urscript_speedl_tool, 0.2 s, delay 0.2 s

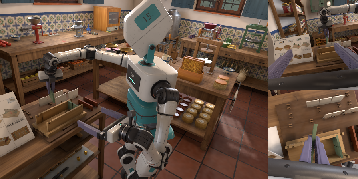R -476 633 1086, -19 94 27, 82 0 58, 9. L -128 504 680, -82 9 57, 57 2 82, 128. Base. Camera 853, 5 46 89, 99 -10 0

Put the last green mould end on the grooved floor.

speedl(in_tool([-0.141, -0.131, 0.018, 0.23, 0.04, -0.65]), a=5) # right
rq_move(254) # right
speedl(in_tool([0.000, 0.000, 0.000, 0.00, 0.00, 0.00]), a=5) # left
rq_move(0) # left
set_base([0.000, 0.000, 0.00])
